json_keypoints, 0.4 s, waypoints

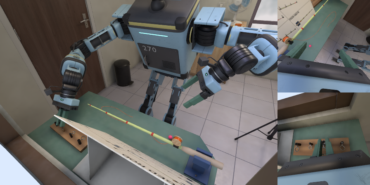R 713 -169 66, 67 11 -74, 13 -99 -3, 12. L 402 281 189, 26 -62 -74, -93 -37 -1, 110. Base. Camera 875 386 562, -65 -46 -61, -54 84 -5
{"right": {"points": [632.9, -182.4, 154.0, 710.8, -152.7, 66.2, 715.1, -184.8, 65.1]}, "left": {"points": [371.5, 355.2, 278.0, 341.7, 256.8, 188.3, 462.5, 304.8, 189.7]}, "base": [0.0, 0.0, 0.000]}

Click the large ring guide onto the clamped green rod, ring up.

{"right": {"points": [629.1, -198.8, 178.3, 690.6, -168.6, 79.3, 687.3, -187.4, 73.5]}, "left": {"points": [371.7, 355.1, 277.9, 341.9, 256.7, 188.2, 462.7, 304.8, 189.5]}, "base": [0.1, -0.1, 0.000]}
